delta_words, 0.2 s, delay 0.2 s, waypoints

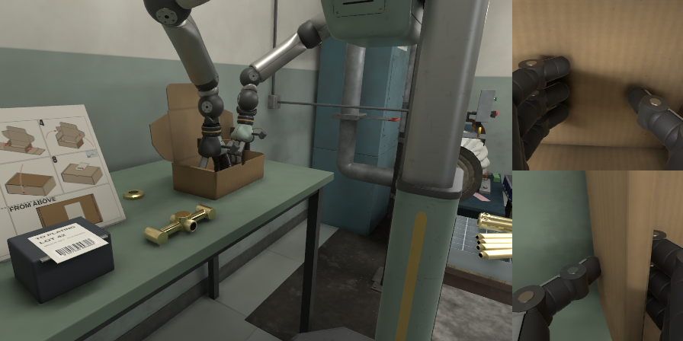R -53 304 1127, -11 98 -18, -52 -21 -83, 11, tips 0 -5 142, 23 23 146, 0 23 146, -23 24 146. L -132 315 963, 0 100 0, -53 0 -85, 49, tips 0 34 145, 23 -31 146, 0 -32 146, -23 -32 146. Base. Camera 336, 1 28 96, 100 -2 0

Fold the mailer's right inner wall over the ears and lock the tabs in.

R up 8 away 2 tipnear 8 tipleft 5 close 11t500517489i500490496m500488497r500488497 L right 1 down 7 near 2 tipaway 0 open 1t500499500i500498501m500500501r500500500 B500500500
